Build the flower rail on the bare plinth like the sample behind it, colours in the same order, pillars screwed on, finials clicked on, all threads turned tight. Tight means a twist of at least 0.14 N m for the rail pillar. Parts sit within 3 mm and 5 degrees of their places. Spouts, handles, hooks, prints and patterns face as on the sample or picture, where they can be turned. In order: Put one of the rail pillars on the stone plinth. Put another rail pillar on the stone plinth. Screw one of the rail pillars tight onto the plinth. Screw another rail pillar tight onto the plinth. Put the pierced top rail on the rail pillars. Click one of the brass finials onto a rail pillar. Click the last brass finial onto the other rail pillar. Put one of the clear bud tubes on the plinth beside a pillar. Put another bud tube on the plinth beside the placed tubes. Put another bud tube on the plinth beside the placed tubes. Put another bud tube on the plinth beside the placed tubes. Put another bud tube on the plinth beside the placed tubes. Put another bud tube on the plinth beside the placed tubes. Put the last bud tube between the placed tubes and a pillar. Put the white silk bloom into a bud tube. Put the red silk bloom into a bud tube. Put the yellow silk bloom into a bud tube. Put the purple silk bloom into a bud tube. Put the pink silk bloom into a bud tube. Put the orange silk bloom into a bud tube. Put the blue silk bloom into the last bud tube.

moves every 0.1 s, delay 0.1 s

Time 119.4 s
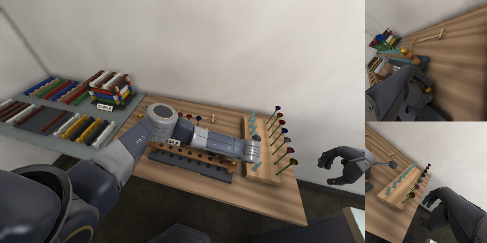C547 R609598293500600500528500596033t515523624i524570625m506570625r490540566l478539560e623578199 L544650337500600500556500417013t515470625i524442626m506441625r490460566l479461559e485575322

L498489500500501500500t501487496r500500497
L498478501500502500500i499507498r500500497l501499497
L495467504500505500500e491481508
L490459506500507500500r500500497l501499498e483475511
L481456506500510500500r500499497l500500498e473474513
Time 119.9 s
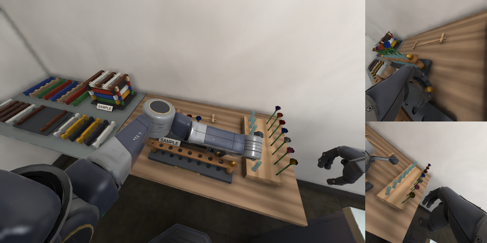C547 R609598293500600500528500596033t515523624i524570625m506570625r490540566l478539560e623578199 L543641338500600500553500415011t515467624i524441626m506441625r490460561l479460555e483571324

L472457504500513500500e461473514
L463463501500515500500t502488497r500499497l500500498e453474512
Re501500501 L457470498500516500500e446477508
L453477495500516500500e441481503
L450483493499517500500r500499499l500499499e435484497
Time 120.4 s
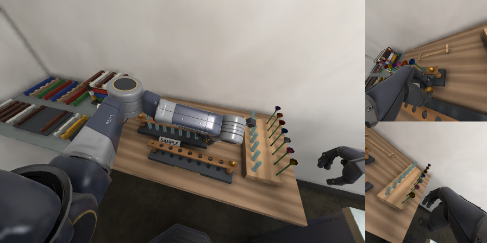C547 R609598293500600500528500596033t515523624i524570625m506570625r490540566l478539560e623578199 L525619339500600501527501404011t515467624i524441626m506441625r490459557l478460552e453555330

L448488494499517500500e433485489
L447493495500517500500e429487481
L447496496500517501500i498508497r500498499e427490472
L447498498500516500500e426491461
L446502500499515500500e428493450
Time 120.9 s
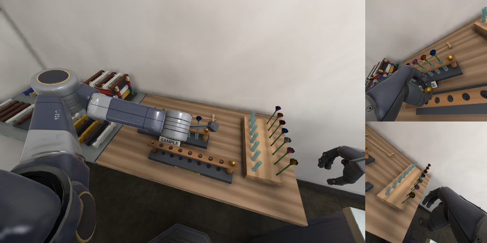C547 R609598293500600500528500596033t515523624i524570625m506570625r490540566l478539560e623578199 L500614337500600500498500400011t515467625i524441626m506441625r490458556l478459551e423549323

L447502504500513500500e436493443
L453504508500510500500e451495446
L460505510500508500500e467496454
R500500500 L471506510500505500500e480498468
L482507508500503500500e489500482
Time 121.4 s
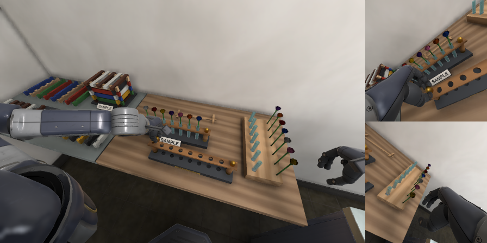C547 R609598293500600500528500596033t515523624i524570625m506570625r490540566l478539560e624578199 L472617341500600500475500403011t515468625i524441626m506441625r490457556l478459551e391546292

L491504505
hold
hold
hold
hold
L500500499
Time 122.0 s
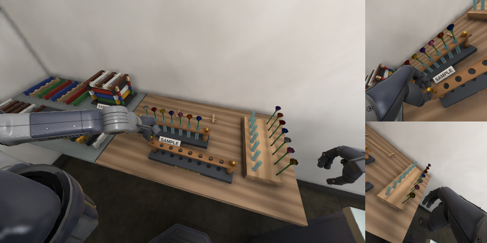C547 R609598294500600500528500596033t515523624i524570625m506570625r490540566l478539560e623578199 L469618342500600500473500404011t515468625i524441626m506441625r490457556l478459551e390546290

L500501499
L500504499
L500508500
L501510500t503487496
L500509500
L499507500
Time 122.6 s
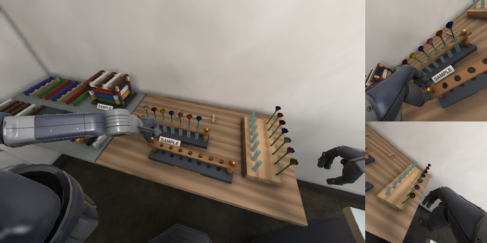C547 R609598294500600500528500596033t515523624i524570625m506570625r490540566l478539560e623578199 L470621343500600500473500404011t515468625i524441626m506441625r490457556l478459551e390549291

L499505500
L500504499
L500504498
L500504499
L500504499
